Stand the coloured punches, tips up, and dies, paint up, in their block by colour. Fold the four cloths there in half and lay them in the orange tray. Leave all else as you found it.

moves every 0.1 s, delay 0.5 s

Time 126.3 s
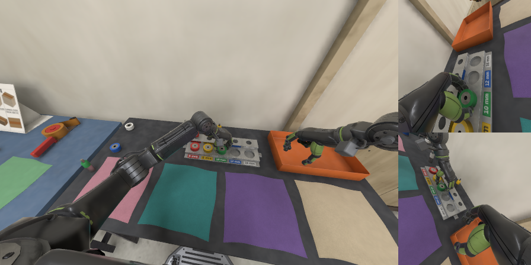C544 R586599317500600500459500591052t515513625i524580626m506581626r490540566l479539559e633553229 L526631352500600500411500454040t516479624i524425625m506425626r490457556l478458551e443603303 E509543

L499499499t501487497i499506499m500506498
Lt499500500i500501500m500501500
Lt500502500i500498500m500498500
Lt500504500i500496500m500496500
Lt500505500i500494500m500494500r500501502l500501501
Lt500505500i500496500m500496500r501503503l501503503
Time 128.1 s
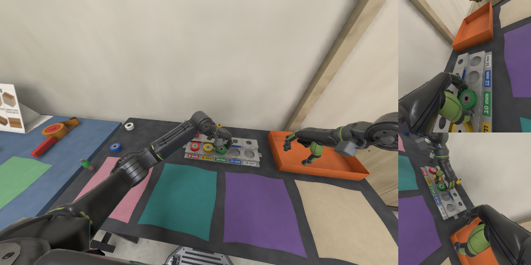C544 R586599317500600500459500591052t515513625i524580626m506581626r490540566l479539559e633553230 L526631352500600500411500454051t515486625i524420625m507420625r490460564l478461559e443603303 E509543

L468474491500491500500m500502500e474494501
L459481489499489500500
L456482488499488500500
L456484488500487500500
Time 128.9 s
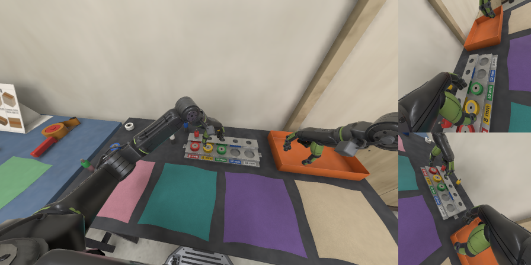C544 R586599317500600500459500591052t515513625i524580626m506581626r490540566l479539559e633553230 L509611347500600500420500440067t515494625i524413625m507412625r490460566l478461559e429598304 E509543

L452499503500486500500
L452500504500486500500
L452500504499487501500
L453499504499487501500
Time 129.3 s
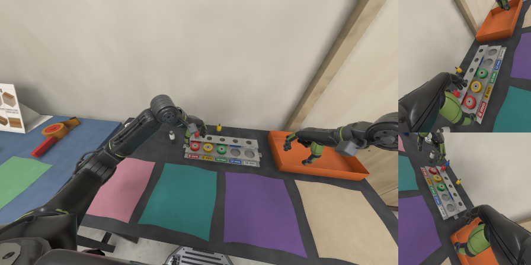C544 R586599317500600500459500591052t515513625i524580626m506581626r490540566l479539559e633553230 L490606345500600500433500426067t515494625i524413625m507412625r490460566l478461559e415597299 E509543

L453499504500486500500
L452500504500486500500
L452500503500487501500
L453500504500487500500
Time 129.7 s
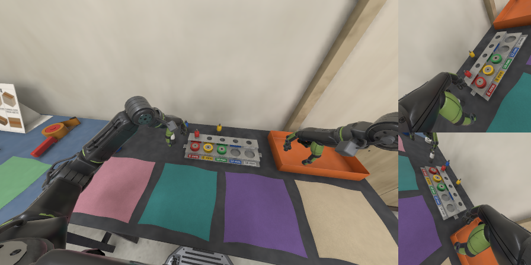C544 R586599317500600500459500591052t515513625i524580626m506581626r490540566l479539559e633553230 L469606346500600500449500414067t515494625i524413625m507412625r490460566l478461559e401596291 E509543

L453500504500486500500
L453502504500487500500
L453504505500488501500
L453506506500489501500
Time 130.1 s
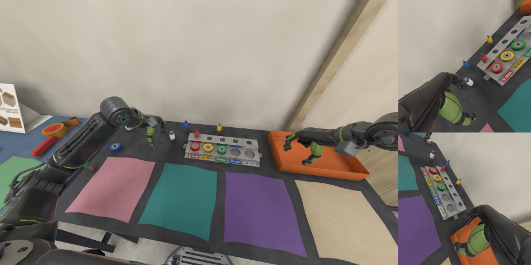C544 R586599317500600500459500591052t515513625i524580626m506581626r490540566l479539559e634553230 L449606348500600500468500405067t515494625i524413625m507412625r490460566l478461559e389592281 E509543

L454508507500490500500
L455509507500491500500e487485483
L455509507500491500500e489485485
L455509507500490500500e492488488
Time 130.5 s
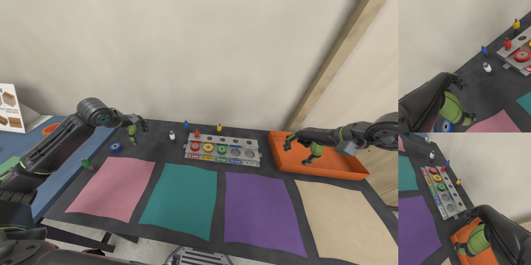C544 R586599318500600500459500591052t515513625i524580626m506581626r490540566l479539559e634553230 L429607350500600500487500401067t515494625i524413625m507412625r490460566l478461559e381587271 E509543

L455510507500490500500
L459513506500491501500
L468520504500493501500
L481523502
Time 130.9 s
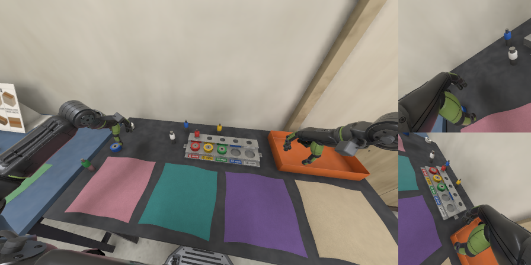C544 R587599318500600500459500591052t515513625i524580626m506581626r490540566l479539559e634553230 L409611354500600500501500400067t515494625i524413625m507412625r490460566l478461559e375581263 E509543

L492523500
L499516499
L501507499500499500500
hold
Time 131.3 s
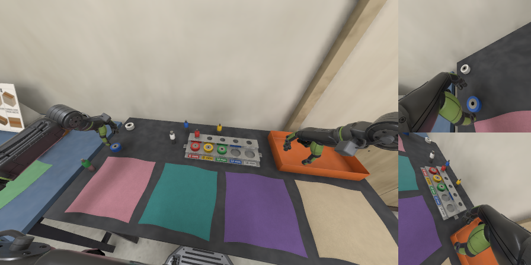C544 R587599318500600500459500591052t515513625i524580626m506581626r490540566l479539559e634553230 L392617357500600500514500401067t515494625i524413625m507412625r490460566l478461559e373579260 E509543

hold
hold
hold
hold
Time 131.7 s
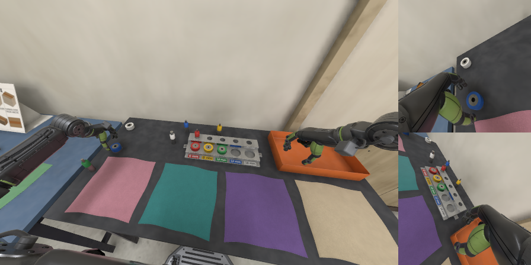C544 R587599318500600500459500591052t515513625i524580626m506581626r490540566l479539559e634553230 L390625357500600500515500401067t515494625i524413625m507412625r490460566l478461559e374581259 E509543

L502498499
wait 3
L502503498
L504508498
L503510498
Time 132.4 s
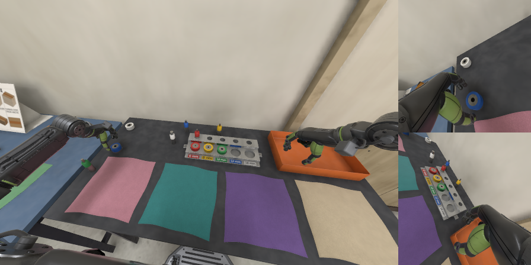C544 R587599318500600500459500591052t515513625i524580626m506581626r490540566l479539559e634553230 L390625357500600500515500401067t515494625i524413625m507412625r490460566l478461559e374582260 E509543

L501510498
L501510499
L501510499
hold
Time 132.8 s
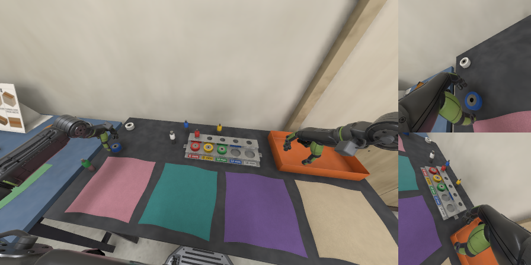C544 R587599318500600500459500591052t515513625i524580626m506581626r490540566l479539559e634553230 L391627357500600499515499401067t515494625i524413625m507412625r490460566l478461559e374583259 E509543

hold
L500499499
hold
hold
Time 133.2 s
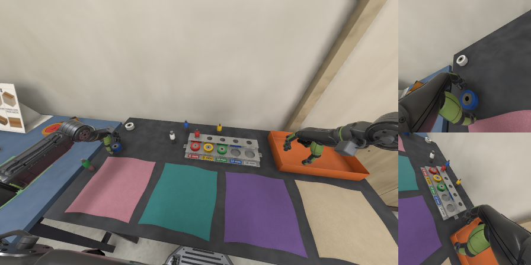C544 R587599318500600500459500591052t515513625i524580626m506581626r490540566l479539559e634553230 L392631357500600500515499401067t515494625i524413625m507412625r490460566l478461559e375585259 E509543

hold
Lt500496500i500505500m500505500
hold
Li500505500m500505500
Lt500496500i500505500m500505500
Lt500496500i500505500m500505500
Lt500496500i500505500m500505500
Lt500496500i500505500m500505500
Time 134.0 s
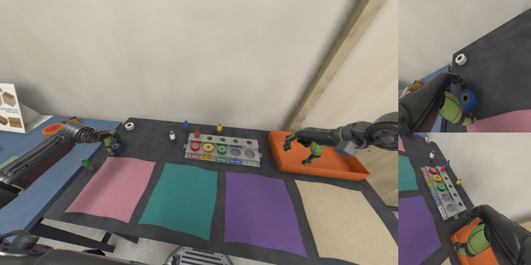C544 R587599318500600500459500591052t515513625i524580626m506581626r490540566l479539559e634553230 L392632357500600499515499401063t515493625i524415625m507415625r490460566l478461559e375585259 E509543

Lt500496500i500505500m500505500
Lt500496500i500502500m500501500
Lt500496500i500499500m500499500
Lt500495500
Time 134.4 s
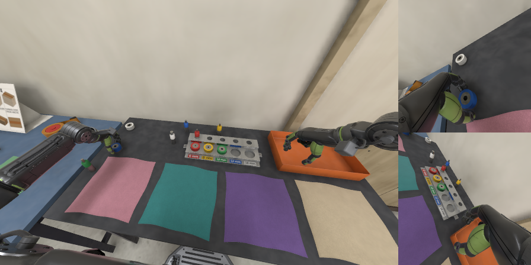C544 R587599318500600500459500591052t515513625i524580626m506581626r490540566l479539559e634553230 L392632357500600499515499401052t515488625i524421625m507421625r490460566l478461559e375585259 E509543

Lt500495500
Lt500499500i499501500
Lt501491498i499506499m500506499r500500499
Lt501482495i499511498m499511497r500500497l500500497
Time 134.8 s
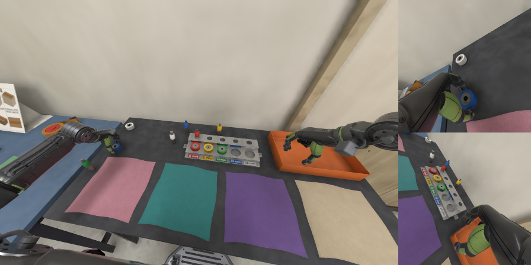C544 R587599318500600500459500591052t515513625i524580626m506581626r490540566l479539559e634553230 L392632357500600500515500401044t515483625i524424625m507424625r490460566l478461559e375585259 E509543

Lt502474493i499514497m499513496l501500497
L500498499i499513498r500500497
Lm500512497r500500497l501499498
Ll501499498
Lr500500497l500500498
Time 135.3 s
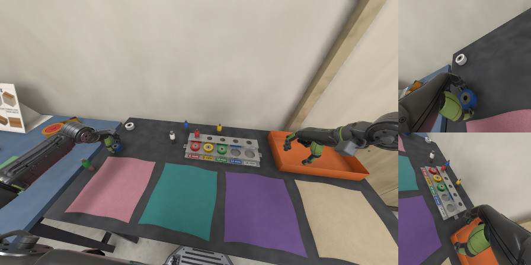C544 R587599318500600500459500591052t515513625i524580626m506581626r490540566l479539559e634553230 L392632357500600499515499401041t515480624i524424625m506424625r490460565l478461559e375585259 E509543

Lr500500497l500500498
L500492499
L500482499t501475493r500499497l500499498
L505472499501502500500
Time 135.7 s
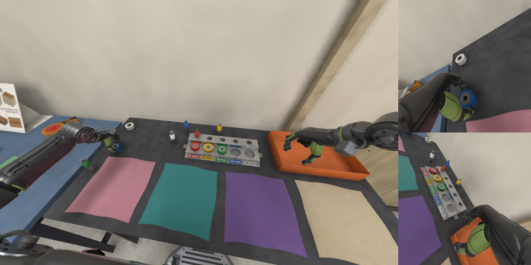C544 R586599318500600500459500591052t515513625i524580626m506581626r490540566l479539559e634553230 L392632357500600500515499401040t515480624i524425625m506425625r490460561l479460555e375585259 E509543

L515468497501504500500
L526471494500507500500i498513497m500513496r499499499l500499499
L538478492500509500500
L544485491500511500500
L546487491500512500500r500498499
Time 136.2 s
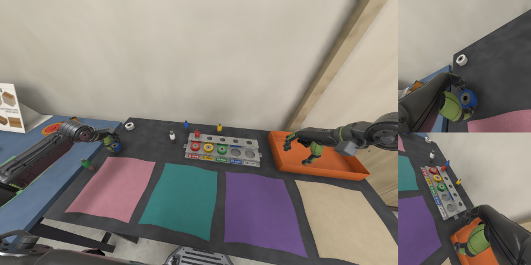C544 R587599317500600500459500591052t515513625i524580626m506581626r490540566l479539559e634553230 L392628357500600500515500401040t515479624i524425625m506424625r490459558l479459553e374582259 E509543

L546487491500512500500
L546488491501512500500
L546490492501512499500
L546493493500512499500
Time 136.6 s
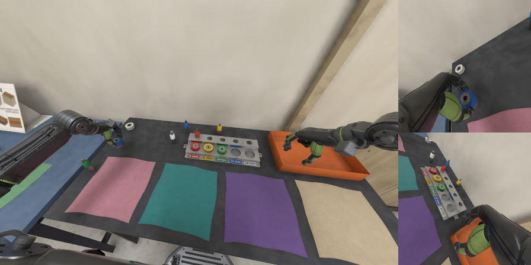C544 R587599317500600500459500591052t515513625i524580626m506581626r490540566l479539559e634553230 L404618354500600500504500400040t514479624i524425625m507424625r490458556l478458551e375582261 E509543

L547495494500512500500
L547496495500512500500
L547496494500512500500
L546496494500512499500
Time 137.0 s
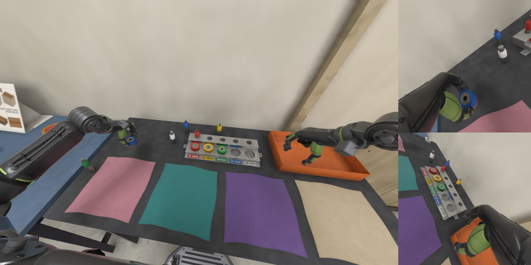C544 R586599317500600500459500591052t515513625i524580626m506581626r490540566l479539559e634553230 L424614351499600500486500401040t514479624i524425625m507424625r490457556l478458551e379587267 E509543

L547496494500512499500
L547497494500512499500
L546497494501513500500
L546496495501512500500
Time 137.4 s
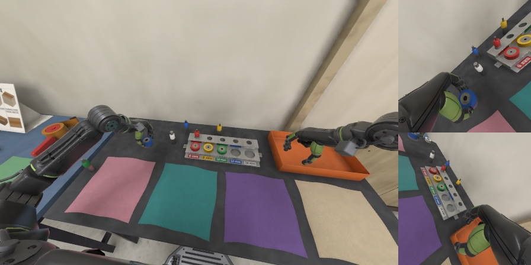C544 R586599317500600500459500591052t515513625i524580626m506581626r490540566l479539559e634553230 L444613349500600500469500405040t514479624i524425625m507424625r490457556l478458551e387593277 E509543

L546496494500512499500
L547496494500512499500
L546497495500512500500
L546498497501511500500t503475493m499513496
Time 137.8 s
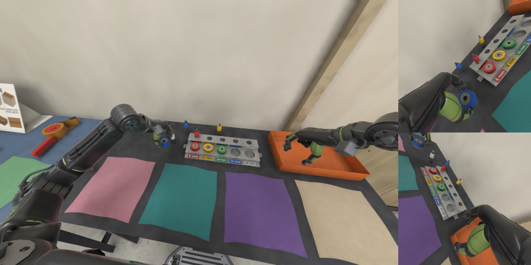C544 R586599317500600500459500591052t515513625i524580626m506581626r490540566l479539559e634553230 L467613347500600500450500414040t514479624i524425625m507424625r490457556l478458551e399598287 E509543

L545499499501510499500
L545500501500510499500
L546500503500509499500
L546500503500509499500
